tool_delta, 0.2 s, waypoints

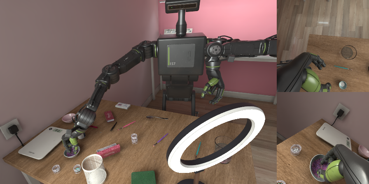R -377 596 595, -5 99 -15, -95 0 32, 5, tips 15 33 124, 15 62 126, 7 44 69, -10 41 61, -21 40 55. L 293 395 670, -56 77 -32, -78 -62 -13, 47, tips 15 -16 124, 24 -77 125, 6 -78 125, -10 -40 66, -21 -39 59. Base. Camera 621, -4 45 89, 100 8 0

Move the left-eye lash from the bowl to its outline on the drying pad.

R499500499500500500495t501504499i501496499m500500502r500500502l500499502 L500500500500500500499t500500500i500499500m500500500r500500500l500500500 B500500500
